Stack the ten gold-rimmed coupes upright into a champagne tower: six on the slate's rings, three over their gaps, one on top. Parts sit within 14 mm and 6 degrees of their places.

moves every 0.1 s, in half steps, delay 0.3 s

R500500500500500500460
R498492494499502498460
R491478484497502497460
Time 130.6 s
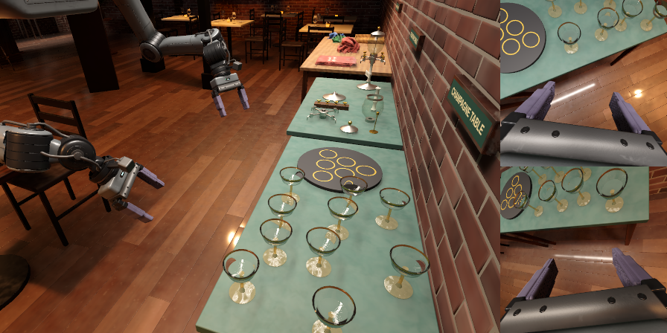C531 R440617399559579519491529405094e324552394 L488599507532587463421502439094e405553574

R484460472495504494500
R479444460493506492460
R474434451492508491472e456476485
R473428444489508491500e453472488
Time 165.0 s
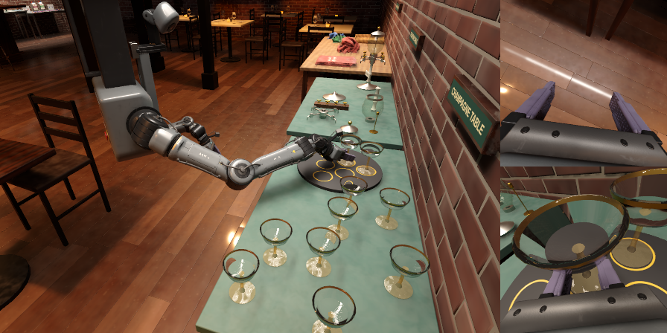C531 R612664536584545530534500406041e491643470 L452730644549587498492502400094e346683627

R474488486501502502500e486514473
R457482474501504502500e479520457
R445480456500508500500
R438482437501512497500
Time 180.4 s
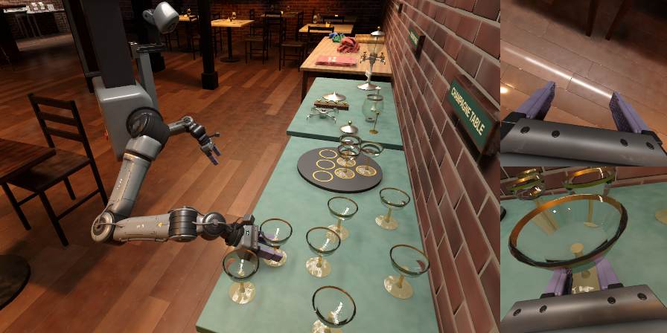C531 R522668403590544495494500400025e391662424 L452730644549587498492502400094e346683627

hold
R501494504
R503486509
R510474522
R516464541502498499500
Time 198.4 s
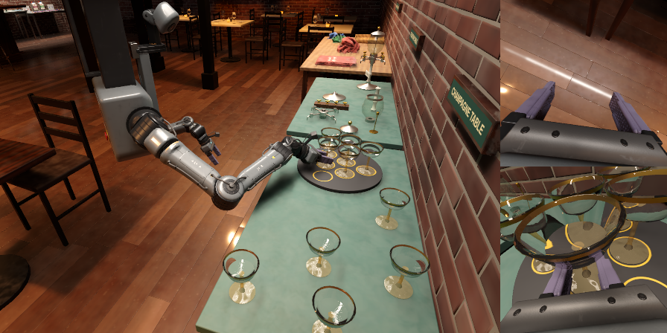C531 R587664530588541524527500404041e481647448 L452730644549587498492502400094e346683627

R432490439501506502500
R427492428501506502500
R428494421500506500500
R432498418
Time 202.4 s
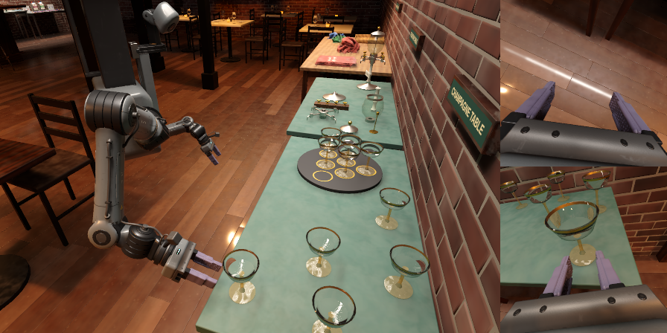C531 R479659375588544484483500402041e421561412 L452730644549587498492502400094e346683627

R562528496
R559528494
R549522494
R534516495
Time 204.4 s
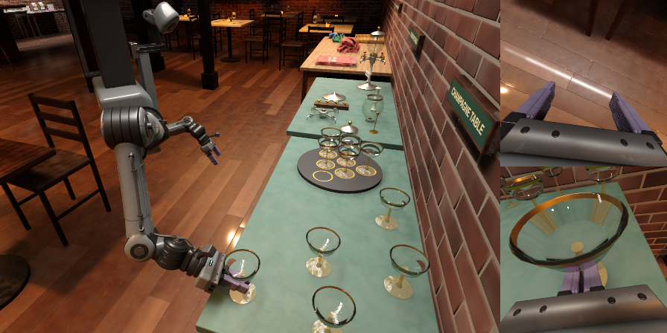C531 R498669374588544484483500402008e429568409 L452730644549587498492502400094e346683627

R507482514502500499500
R515470533502496499500
R526462550500494500500
R534456569500494500500
R541454583500492500500
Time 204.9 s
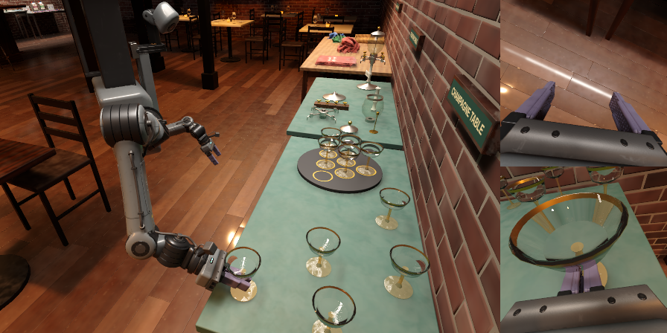C531 R499666376588544485483501401008e429565411 L452730644549587498492502400094e346683627

R544456591500490500500
R544458593500490500500
R547462594500490500500
R547468594502492499500
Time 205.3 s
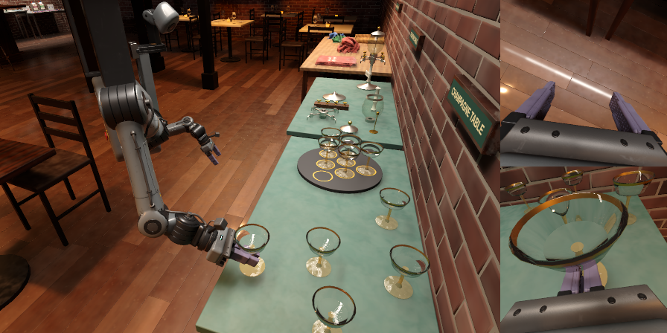C531 R509655395589545490489500401008e429554418 L452730644549587498492502400094e346683627

R548478596502492499500
R548488598500490500500
R547496600500490500500
R547502600499492498500
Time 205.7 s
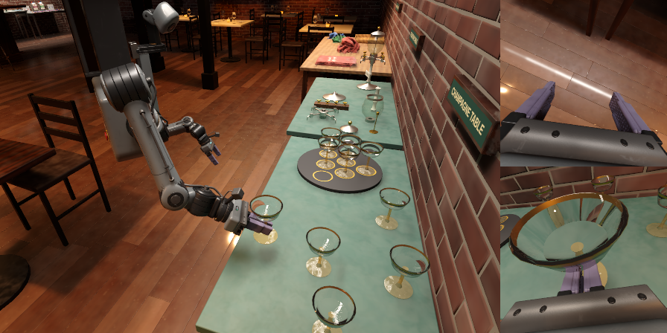C531 R518649414589545496495501400008e430548424 L452730644549587498492502400094e346683627

R548504598499492498500e541510503
R549502600500490500500
R549500600500490500500
R549500600500492500500
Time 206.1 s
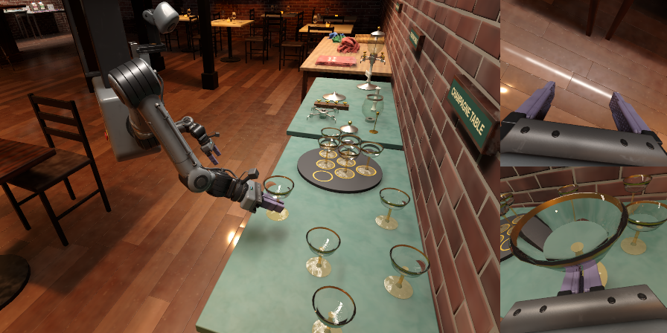C531 R530649439590544502502500400008e438549425 L452730644549587498492502400094e346683627

R549500600502492499500e549518507
R550498597502492499500
R550500597500492500500
R551502599500492500500e561534511
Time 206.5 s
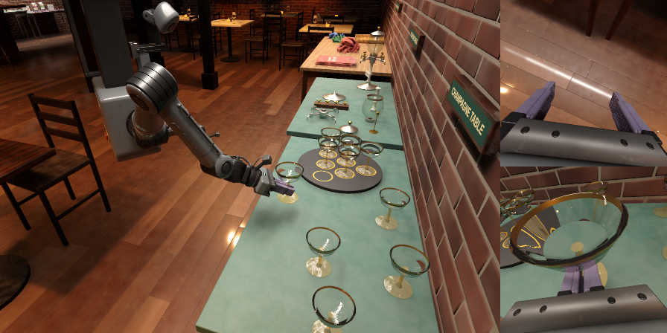C531 R539649458589544507508500400008e448552426 L452730644549587498492502400094e346683627

R555504598500492500500e567538517
R556504597500494500500e570540525
R556504591500492500500e565532535
R556506584502492499500e562524544
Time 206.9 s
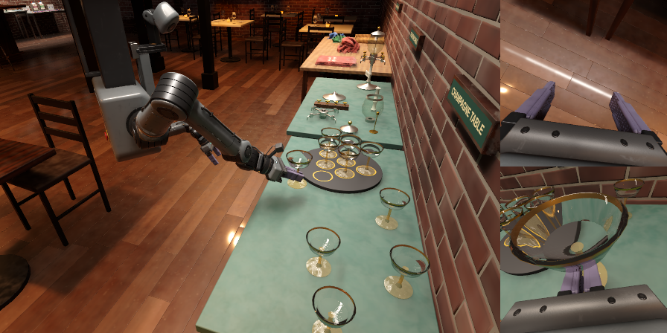C531 R551650479589544513514500401008e461560429 L452730644549587498492502400094e346683627

R549504570502492499500e550514546
R542504553500492500500
R529502535500494500500
R517500519500496500500
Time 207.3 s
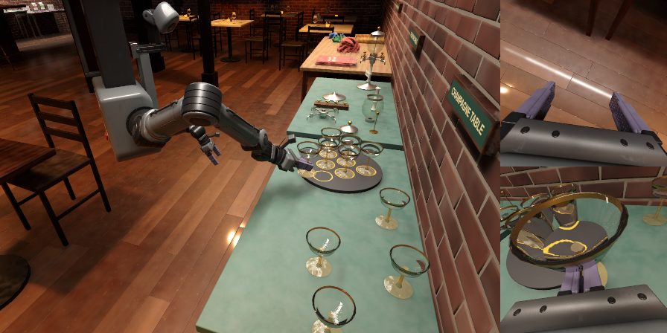C531 R563652498588544517519500402008e475566438 L452730644549587498492502400094e346683627

R507500508
hold
hold
R511504502
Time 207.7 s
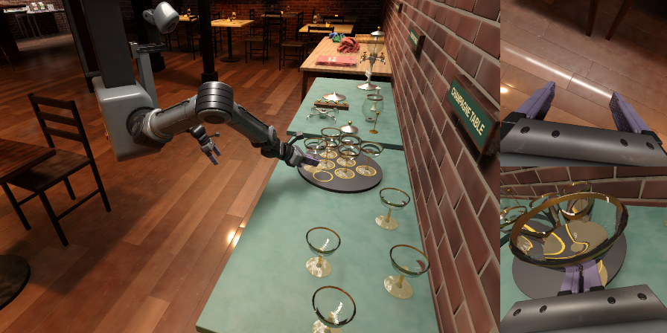C531 R569653505587545520522500402008e479567443 L452730644549587498492502400094e346683627

R523510505499500498500
R530518509
R535526509
R534528507
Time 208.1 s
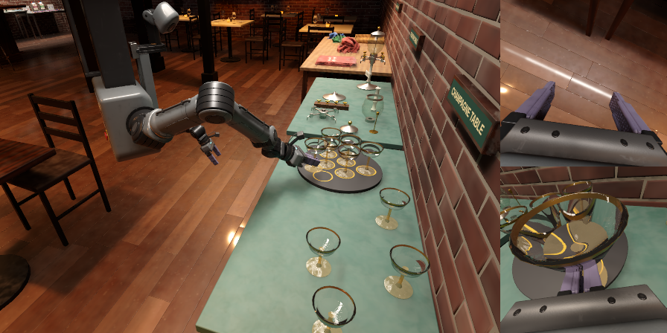C531 R570654505587545520522500403008e480568444 L452730644549587498492502400094e346683627

R530528507501498497500
R523526505
R513522502500500500500
R507516502
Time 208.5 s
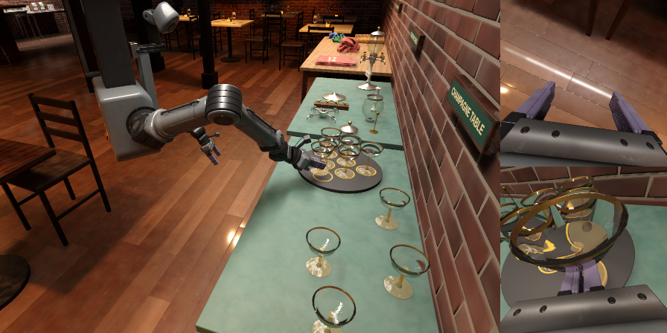C531 R579660507588544521523500403008e486572450 L452730644549587498492502400094e346683627

R503510501
R500504500
hold
hold
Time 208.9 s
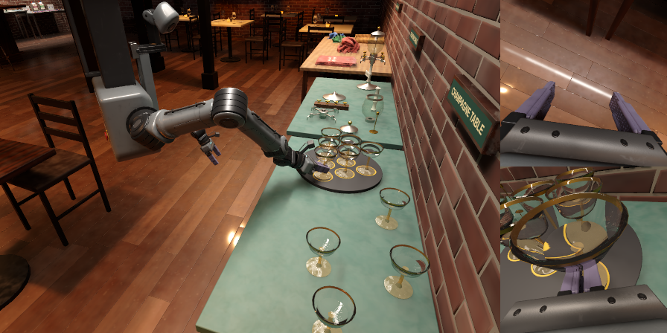C531 R580664508588544521523500403008e488575452 L452730644549587498492502400094e346683627

R502500499500500500533
hold
hold
hold
hold
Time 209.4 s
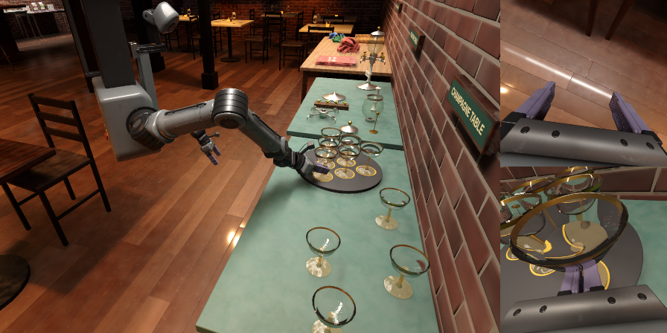C531 R581664508588544521523500403015e488575452 L452730644549587498492502400094e346683627

hold
R493498498
R486494496
R472488486500502500500
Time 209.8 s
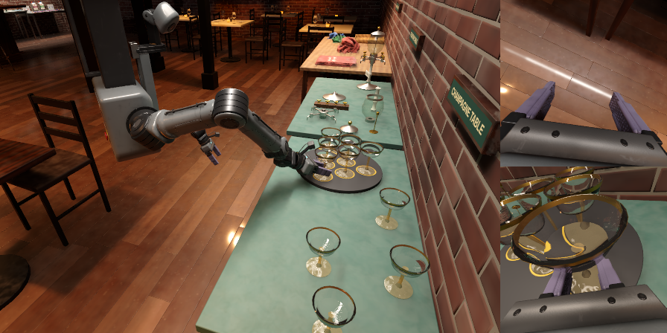C531 R581664508588544521523500403041e488575452 L452730644549587498492502400094e346683627

R455482473
R446480453500504500500
R441480433499506498500e451480437
R440484419500508500500e442480435
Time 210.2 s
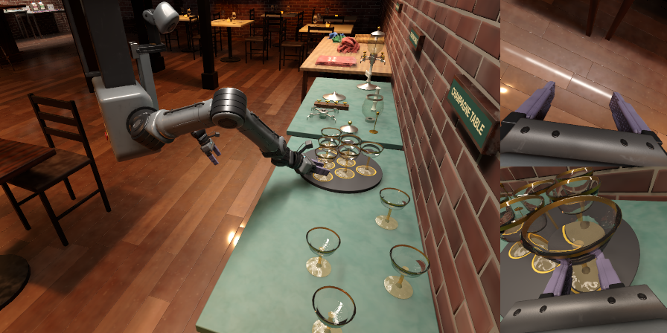C531 R576662506588544520522500402041e484572447 L452730644549587498492502400094e346683627

R444488411500510500500e439482440
R449492406500510500500e440476453
R454494402500510500500e445466470
R457496400499510498500e452462485
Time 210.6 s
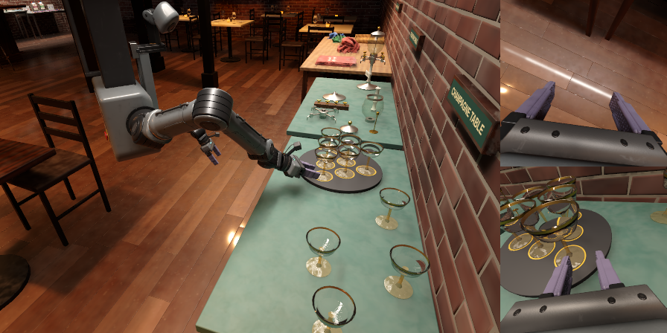C531 R563658490589543516517500401041e472568432 L452730644549587498492502400094e346683627

R457498400499510498500e458466493
R457498399500512500500e461468497
R458498396500512500500e467474496
R460500395499510498500e473482495
